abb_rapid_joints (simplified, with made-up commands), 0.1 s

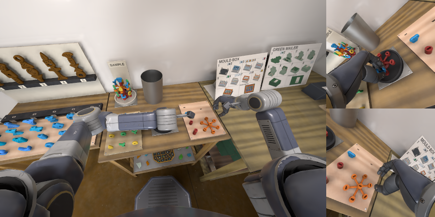R joints 82 51 -70 113 52 -82 6, 452 -328 113, 0 0 -100, 99 13 0, 33, tips 14 23 125, 24 70 126, 7 71 125, -10 40 66, -22 39 60. L joints 8 65 -86 105 29 -104 93, 419 -30 80, 0 0 -100, -99 -12 0, 3, tips 15 -37 124, 24 -56 126, 6 -55 125, -10 -42 56, -22 -42 51. Torso joints 639. Base. Head -3 52. Camera 109 -6 594, 62 -3 -79, -5 -100 0
T_ROB_R: MoveAbsJ [81.6,50.8,-69.9,112.5,52.3,-82.3,6.3], v10, fine, tool0;
T_ROB_R: g_MoveTo 32.6;
T_ROB_R: Set_thumb [14.4,23.1,124.8];
T_ROB_R: Set_index [23.8,70.5,125.7];
T_ROB_R: Set_middle [6.5,70.9,125.4];
T_ROB_R: Set_ring [-9.6,40.2,66.2];
T_ROB_R: Set_little [-21.7,38.6,59.6];
T_ROB_L: MoveAbsJ [7.6,64.5,-86.5,105.4,28.6,-104.5,93.5], v10, fine, tool0;
T_ROB_L: g_MoveTo 3.5;
T_ROB_L: Set_thumb [15.2,-37.0,124.0];
T_ROB_L: Set_index [23.7,-55.5,125.6];
T_ROB_L: Set_middle [6.0,-55.5,125.4];
T_ROB_L: Set_ring [-10.0,-42.0,56.0];
T_ROB_L: Set_little [-21.8,-41.5,50.7];
Set_torso [639.4];
Set_base [0.0,0.0,0.0];
Set_head [-3.0,51.6];

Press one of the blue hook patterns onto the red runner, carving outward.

T_ROB_R: g_MoveTo 32.4;
T_ROB_R: Set_thumb [14.6,22.9,124.8];
T_ROB_R: Set_index [23.8,70.6,125.7];
T_ROB_R: Set_middle [6.5,70.8,125.4];
T_ROB_R: Set_ring [-9.6,40.1,65.9];
T_ROB_R: Set_little [-21.5,38.6,59.6];
T_ROB_L: MoveAbsJ [8.0,64.0,-87.3,105.1,28.0,-103.5,93.2], v40, fine, tool0;
T_ROB_L: g_MoveTo 0.0;
T_ROB_L: Set_thumb [16.3,-50.5,119.2];
T_ROB_L: Set_index [22.0,-47.5,122.6];
T_ROB_L: Set_middle [5.3,-48.6,121.9];
T_ROB_L: Set_ring [-10.5,-41.5,56.7];
T_ROB_L: Set_little [-21.1,-40.7,51.3];
Set_base [-0.1,0.2,0.0];
